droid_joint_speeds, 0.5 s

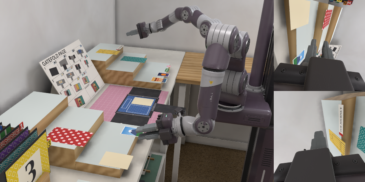R joints 42 55 5 60 -82 -40 154, 672 -547 234, 95 0 -31, -31 1 -95, 0. L joints 72 17 43 112 -76 -68 99, 355 447 138, 94 -1 -34, 34 0 94, 17. Torso joints 703. Base. Camera 161 1339 713, 21 -89 -41, -97 -24 2

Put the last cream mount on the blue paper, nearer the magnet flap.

[0.00, 0.00, 0.00, 0.00, 0.00, 0.00, 0.00, 1.00, 0.23, 0.18, -0.12, -0.21, -0.28, -0.07, 0.15, 0.82, 0.000, 0.000, 0.000, 0.000]
